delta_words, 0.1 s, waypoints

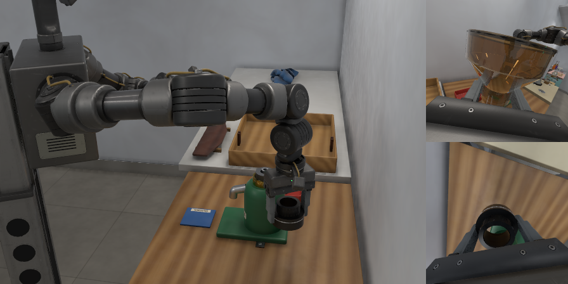R 166 623 933, 1 100 1, -96 1 -29, 76. L -14 503 1386, 59 0 -81, -81 0 -59, 50. Base. Camera 1553, -1 42 91, 100 2 0

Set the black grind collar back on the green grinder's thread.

R left 5 up 34 away 19 ccw 9 close 10 L right 0 tipaway 0 close 10 B500500500
